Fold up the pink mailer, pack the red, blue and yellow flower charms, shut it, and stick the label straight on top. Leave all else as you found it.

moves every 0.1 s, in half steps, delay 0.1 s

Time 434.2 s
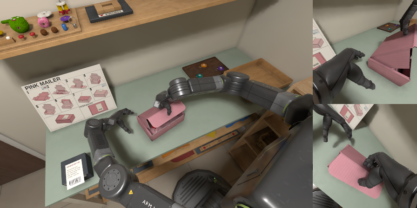C554 R505663354509599488440515579050t515514625i521579626m504579626r487580622l473581609e587633367 L456687350559581505497509400096t515512623i521397625m504393625r487393621l472396602e468631264

L504496498
hold
L504496498
hold
hold
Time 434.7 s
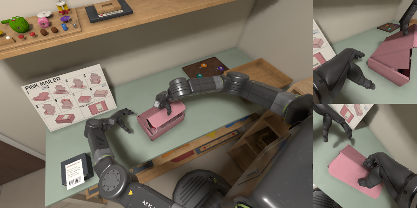C554 R505663354509599488440515579050t515514625i521579626m504579626r487580622l473581609e587633367 L457687350559581505497509400096t515512623i521397625m504393625r487393621l472396602e468631263

Rt500501499m501500499
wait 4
Rm499500501
Rt500500501
hold
hold
hold
Rt501500500
hold
hold
L504498498
hold
hold
hold
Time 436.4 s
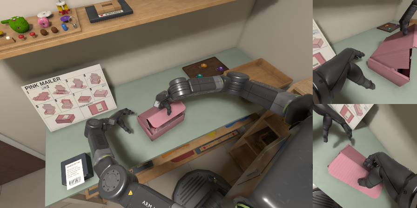C554 R505663354509599488440515579050t515514624i521579626m504579626r487580622l473581609e587633367 L457687350559581505497509400096t515512623i521396625m504393625r487393621l472396602e468631263

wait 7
Rt500500499
Rt499500500
Rt499500500
hold
Rt500500501
hold
hold
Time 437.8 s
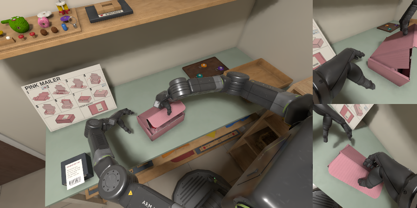C554 R505663354509599488440515579050t515514625i521579626m504579626r487580622l473581609e587633367 L457687350559581505497509400096t515512623i521396625m504393625r487393621l472396602e468631263

Rt500500499
hold
hold
hold
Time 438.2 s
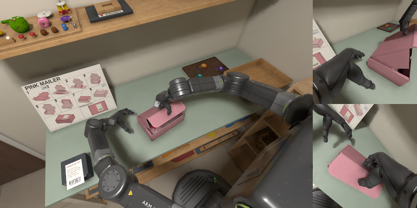C554 R505663354509599488440515579050t515514624i521579626m504579626r487580622l473581609e587633367 L457687350559581505497509400096t515512623i521396625m504393625r487393621l472396602e468631263

Rt501500500m501500499
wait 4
Rt500500501
hold
hold
hold
